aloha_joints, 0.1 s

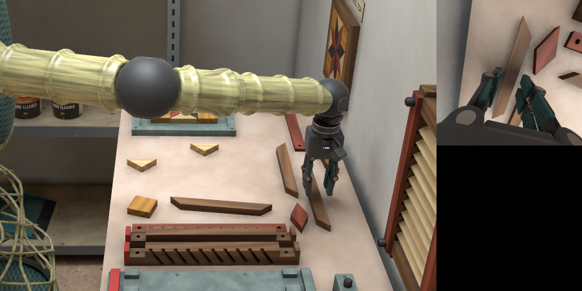R joints 102 38 61 73 106 72 -55, 909 -321 53, 0 0 -100, -100 8 0, 38. Torso joints 585. Base. Camera 407 -1704 1005, 16 85 -51, 99 -16 4
[1.773, 0.672, 1.065, 1.276, 1.845, 1.261, -0.965, 0.34, 0.585, 0.000, 0.000, 0.000]

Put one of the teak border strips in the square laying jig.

[1.769, 0.671, 1.064, 1.277, 1.843, 1.257, -0.964, 0.34, 0.585, 0.000, 0.000, 0.000]
